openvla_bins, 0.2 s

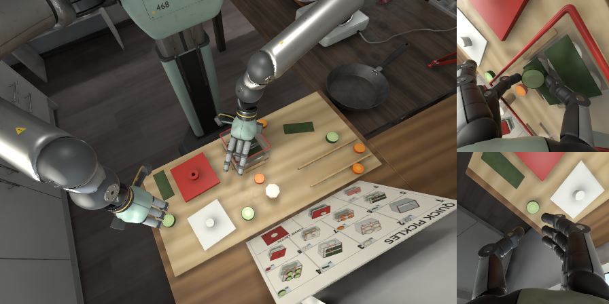R -209 162 613, 11 43 90, 96 20 -21, 30, tips 0 -25 145, 23 23 147, 0 23 147, -23 23 147. L 45 6 772, -6 76 64, 33 -59 73, 39, tips 0 30 145, 23 -92 137, 0 -27 147, -23 -92 137. Base. Camera 761, -10 -43 -90

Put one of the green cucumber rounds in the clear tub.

128 128 128 128 128 128 61 128 128 128 128 128 128 128 128 128 128 128 128 128 128 128 128 128 128 82 128 129 128 128 128 128 128 127 128 128 128 128 128 128 128
